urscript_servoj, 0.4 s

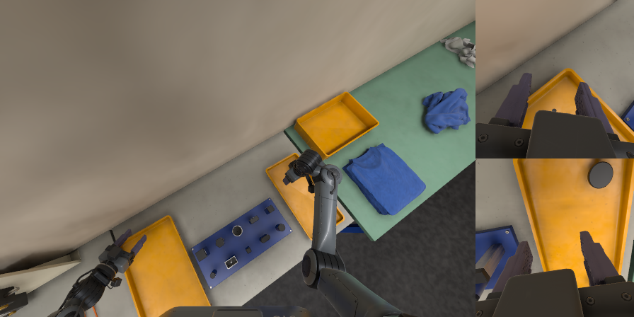R joints 7 -3 15 86 -61 -95 16, 439 -248 151, 0 0 -100, 52 -85 0, 64. L joints -67 64 -14 108 30 9 44, 194 406 170, 75 -25 -62, -31 -95 0, 59. Torso joints 664. Base. Head 0 69. Camera 216 0 971, 36 0 -93, 0 -100 0
servoj([0.1226, -0.0482, 0.2555, 1.5008, -1.0726, -1.6579, 0.2722]) # right
rq_move(80) # right
servoj([-1.1616, 1.1183, -0.2501, 1.8831, 0.5222, 0.1593, 0.7602]) # left
rq_move(96) # left
set_torso([0.664])
set_base([0.000, 0.000, 0.0000])
set_head([-0.0007, 1.2012])

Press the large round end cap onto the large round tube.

servoj([0.3768, 0.1811, 0.0012, 1.0312, -0.8475, -1.3451, 0.2232]) # right
servoj([-1.1628, 1.1195, -0.2493, 1.8828, 0.5226, 0.1594, 0.7611]) # left
set_base([0.000, 0.000, -0.0001])
